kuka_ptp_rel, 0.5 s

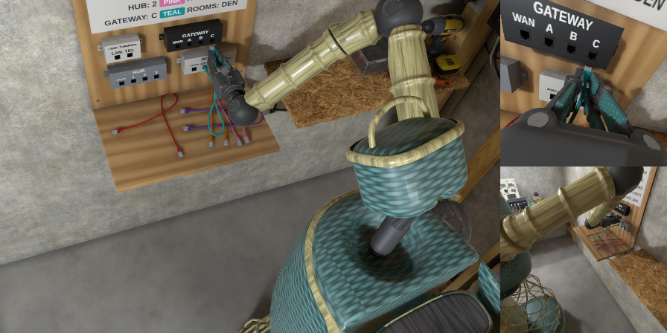R joints 118 19 41 115 13 82 135, 856 -51 1100, 99 -9 -8, -9 -100 -1, 12. Torso joints 694. Base. Camera -175 522 2260, 45 -35 -82, -46 -88 12

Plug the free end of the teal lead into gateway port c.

PTP_REL {A1 -0.12, A2 -0.02, A3 0.06, A4 0.75, A5 -0.06, A6 0.84, A7 0.13}
GRIP(0.0)
